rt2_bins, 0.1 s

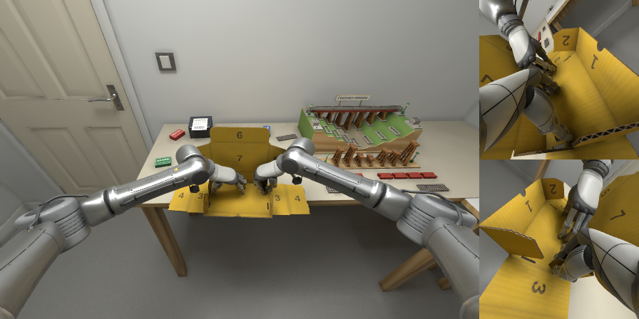R 645 -114 869, 6 -8 -100, 23 97 -7, 0, tips 17 42 134, 25 55 135, 7 56 135, -11 56 131. L 641 32 867, 16 -1 -99, -12 99 -3, 94, tips 10 4 134, 25 -106 136, 7 -106 135, -11 -107 132. Base. Camera 133 -1 1481, 75 -2 -66, -2 -100 0

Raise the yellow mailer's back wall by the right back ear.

0 128 128 128 128 128 128 255 128 128 128 128 128 128 128 128 128 128 128 128 128 128 128 128 128 128 61 128 126 129 128 129 128 128 128 128 128 128 128 128 128 128
